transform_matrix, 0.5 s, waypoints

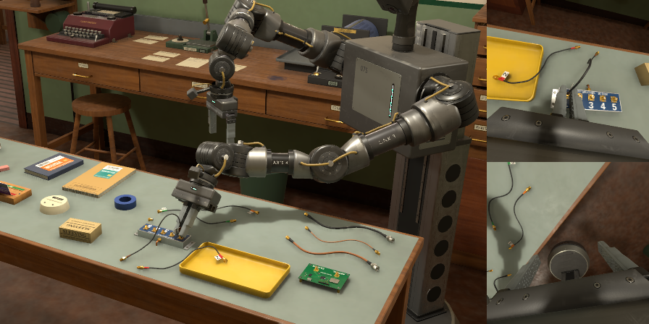R 577 -124 152, 0 0 -100, 0 -100 0, 110. L 818 161 39, 59 34 -73, 51 -86 1, 7. Camera 1332 1505 849, -42 -82 -40, -89 45 2
right matrix: 1.000 0.000 -0.001 0.577 0.000 -1.000 0.000 -0.124 -0.001 0.000 -1.000 0.152; gripper: 0.110
left matrix: 0.628 0.507 0.590 0.818 0.377 -0.862 0.339 0.161 0.680 0.010 -0.733 0.039; gripper: 0.007

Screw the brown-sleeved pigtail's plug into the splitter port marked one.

right matrix: 1.000 -0.001 0.000 0.576 -0.001 -1.000 0.000 -0.123 0.000 0.000 -1.000 0.152
left matrix: 0.697 -0.280 0.660 0.817 -0.200 -0.960 -0.196 0.162 0.688 0.005 -0.725 0.039; gripper: 0.000
